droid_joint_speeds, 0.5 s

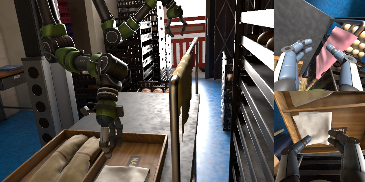R joints 31 7 82 -35 -67 -116, 450 -511 119, 0 0 -100, -6 100 0, 44, tips 0 -31 146, 12 31 147, -12 30 146. L joints 5 12 122 -9 -89 -167, 555 274 388, 9 -1 -100, 94 34 8, 37, tips 0 27 145, 12 -27 147, -12 -27 147. Torso joints 836. Base. Camera 716 -1063 470, -29 91 -29, 96 28 -8

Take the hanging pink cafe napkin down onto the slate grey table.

[-0.22, -0.16, 0.40, 0.07, -0.15, -0.17, 0.72, 0.000, 0.009, -0.001, 0.000, -0.006, -0.001, 0.000, -0.007, -0.001, 0.00, 0.00, 0.00, 0.00, 0.00, 0.00, 0.70, 0.000, 0.003, 0.000, 0.000, 0.003, -0.001, 0.000, 0.000, 0.000, 0.000, 0.000, 0.000, 0.000]
